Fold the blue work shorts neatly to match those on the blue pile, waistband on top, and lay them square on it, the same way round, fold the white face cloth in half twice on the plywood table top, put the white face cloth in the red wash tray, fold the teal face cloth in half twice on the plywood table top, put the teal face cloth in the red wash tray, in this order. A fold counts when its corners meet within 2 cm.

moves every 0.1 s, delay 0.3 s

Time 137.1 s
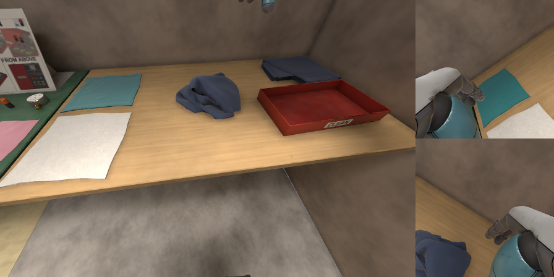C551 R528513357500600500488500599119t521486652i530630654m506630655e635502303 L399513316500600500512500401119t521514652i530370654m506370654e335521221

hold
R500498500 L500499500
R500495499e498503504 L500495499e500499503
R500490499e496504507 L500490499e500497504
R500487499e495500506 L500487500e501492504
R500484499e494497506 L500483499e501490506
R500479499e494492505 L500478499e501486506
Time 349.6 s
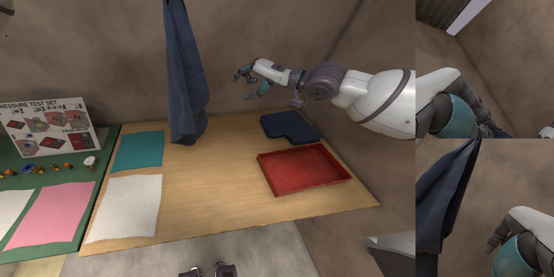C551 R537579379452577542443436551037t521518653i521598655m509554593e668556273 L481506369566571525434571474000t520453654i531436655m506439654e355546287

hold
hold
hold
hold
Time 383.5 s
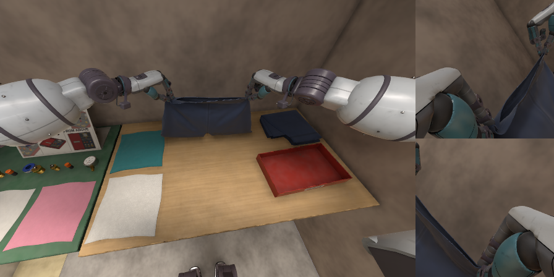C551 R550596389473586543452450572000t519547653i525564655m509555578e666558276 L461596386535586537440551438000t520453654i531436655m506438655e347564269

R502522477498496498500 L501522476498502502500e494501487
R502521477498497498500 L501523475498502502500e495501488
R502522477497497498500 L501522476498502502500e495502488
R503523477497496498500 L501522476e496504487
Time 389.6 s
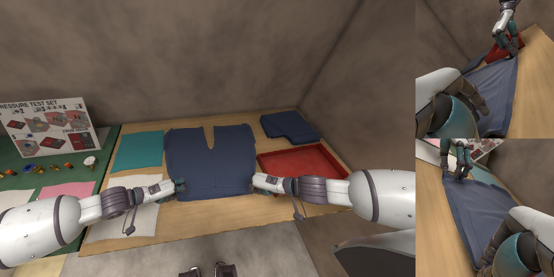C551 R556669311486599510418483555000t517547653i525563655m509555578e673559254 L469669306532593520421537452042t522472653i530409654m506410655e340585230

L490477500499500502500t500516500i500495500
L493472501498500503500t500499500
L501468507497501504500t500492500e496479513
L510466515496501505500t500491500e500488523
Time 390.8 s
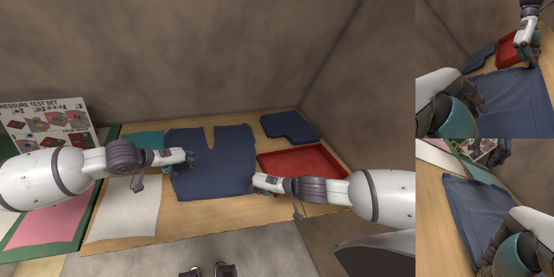C551 R556669311486599510418483555000t517547653i525563655m509555578e673559254 L479640326517598510416520450056t522481653i530404654m505404655e344577255

L528498536499501502500e529503542
L527499536499501502500
L527500537
L529501537500501501500
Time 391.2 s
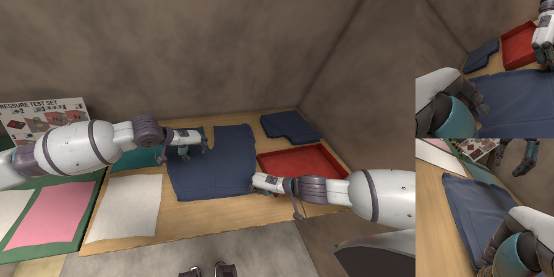C551 R556669311486599510418483555000t517547653i525563655m509555578e673559254 L491637342512599506414513450056t522481653i530404654m505404655e356580278

L530499538500501501500
L530499538500501501500
L530500538500501502500e535497532
L530500538500501502500
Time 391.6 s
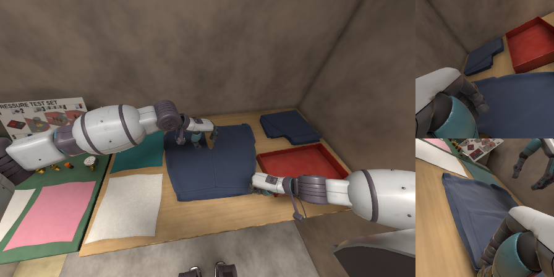C551 R556670311486599510418483555000t517547653i525563655m509555578e673559254 L503637358509599504413510452056t522481653i530404654m505404655e370582294

L531499537500501501500
L531500536500501501500
L531500535500501501500
L532500534500501501500
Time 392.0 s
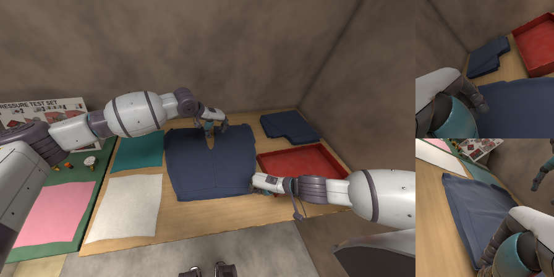C551 R556669311486599510418483555000t517547653i525563655m509555578e673559254 L516637374506600503412507453056t522481653i530404654m505404655e385581308

L532500532500501501500e542495521
L532501531500501502500e542494520
L532503529501501501500e543497517
L533508526501502501500
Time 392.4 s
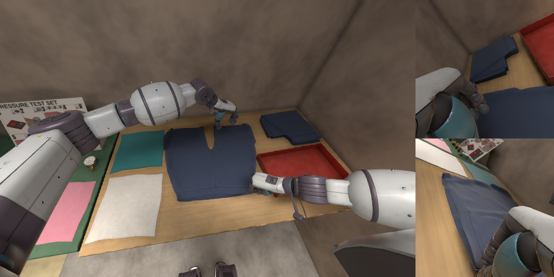C551 R556669311486599510418483555000t517547653i525563655m509555578e673559254 L530637389505600501411505455056t522481653i530404654m505404655e403580319

L533511526501502501500
L534518525500502501500
L534524524500502501500
L534526523501502501500
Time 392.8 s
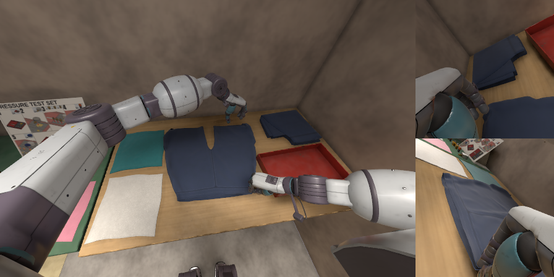C551 R556669311486599510418483555000t517547653i525563655m509555578e673559254 L544639401503600500410502457056t522481653i530404654m505404655e422579326

L532526520501502501500
L528525517e551504499
L522520513501501500500
L515514509
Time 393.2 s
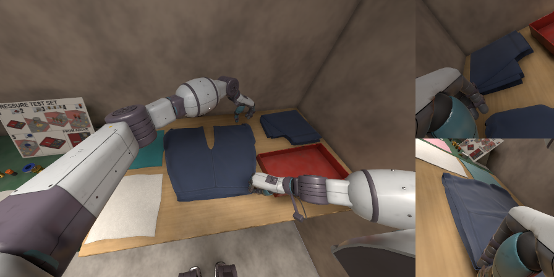C551 R556669311486599510418483555000t517547653i525563655m509555578e673559254 L558648411501600499408500460056t522481653i530404654m505404655e445582329

L508509504
hold
hold
hold
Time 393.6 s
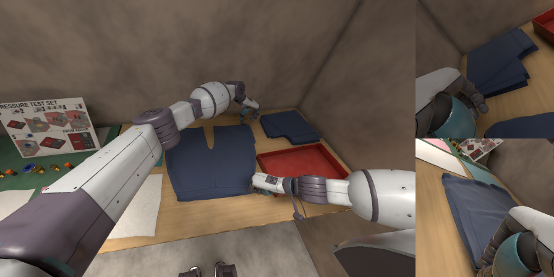C551 R556670311486599510418483555000t517547653i525563655m509555578e673559254 L567655416501600499408500462056t522481653i530404654m505404655e464584328

hold
L503503500
L506506499500501500500
L509510498501502500500
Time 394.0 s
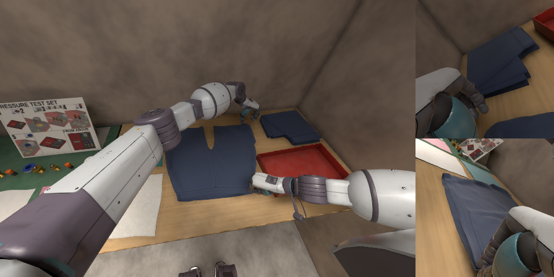C551 R556669311486599510418483555000t517547653i525563655m509555578e673559254 L567656417501600500408501462056t522481653i530404654m505404655e466584328

L510513497501502499500
L509516497501502499500
L508517497501502499500
L506518497501502499500
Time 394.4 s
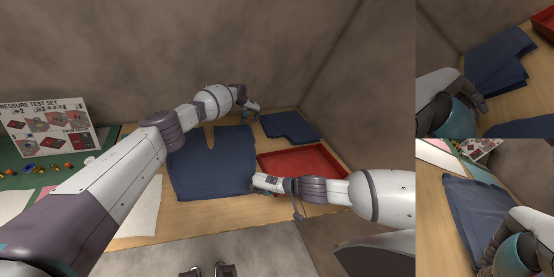C551 R556669311486599510418483555000t517547653i525563655m509555578e673559254 L570659416501600500407501463056t522481653i530404654m505404655e469585327

L503517497
L502513498
L500509499
L500505499
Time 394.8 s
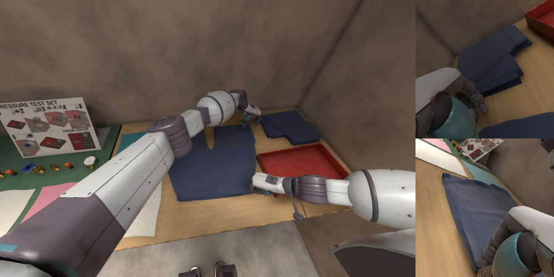C551 R556669311486599510418483555000t517547653i525563655m509555578e673559254 L573666415503600501406503466056t522481653i530404654m505404655e474589324

hold
hold
hold
L500502501
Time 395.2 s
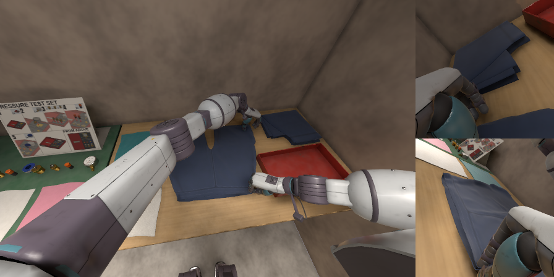C551 R556669311486599510418483555000t517547653i525563655m509555578e673559254 L573669414503600501406503466056t522481653i530404654m505404655e476591323

L500503500
L501504500
L500504500
L500505500
L500505500
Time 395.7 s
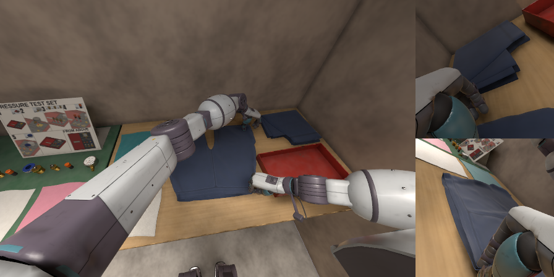C551 R556670311486599510418483555000t517547653i525563655m509555578e673559254 L573670414503600501406503466056t522481653i530404654m505404655e476591323

L501504499
L500500500
Lt500499500
hold
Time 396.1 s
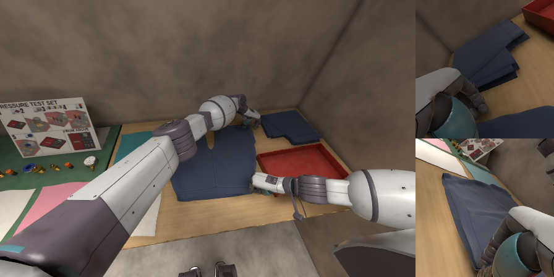C551 R556669311486599510418483555000t517547653i525563655m509555578e673559254 L573672415503600501406503466056t522481653i530404654m505404655e478591323

hold
hold
hold
Lt500497500i500503500m500503500
Lt500495500i500505500m500506500
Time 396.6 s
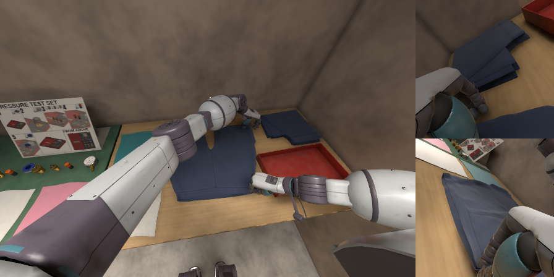C551 R556669311486599510418483555000t517547653i525563655m509555578e673559254 L573671414502600501406503466056t521480653i530404654m505404655e478591323

Lt500495500
Lt500495500i500505500m500506500
Lt500496500i500505500m500506500
Lt500496500i500505500m500506500
Lt500495500i500505500m500506500
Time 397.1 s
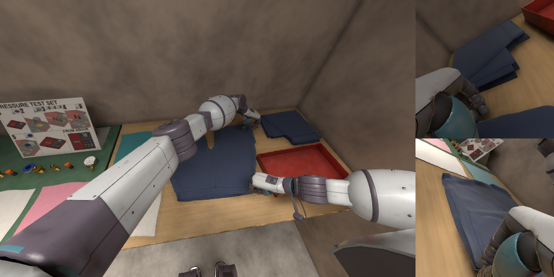C551 R556669311486599510418483555000t517547653i525563655m509555578e673559254 L573671414502600501406503466048t522477653i530408654m505409655e478591323

Lt499495500i500505500m500506500
L501501500t499494500i500505500m500506500
L501502500t499494499i500505500m500506499
Lt500493499i500505500m500506499
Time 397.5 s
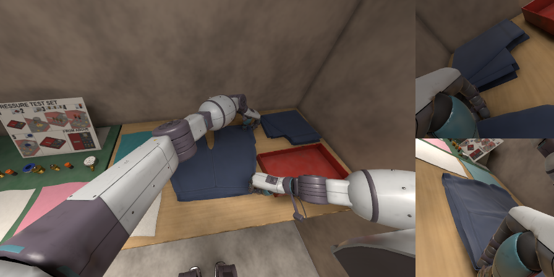C551 R556669311486599510418483555000t517547653i525563655m509555578e673559254 L573671414502600501406503466038t522474654i530414654m506416655e478591323

L500503500t500493500i500505500m500505500
Li500505500m500505500
Lt500499500i500505500m500505500
L500503500500501499500i500505500m500505500
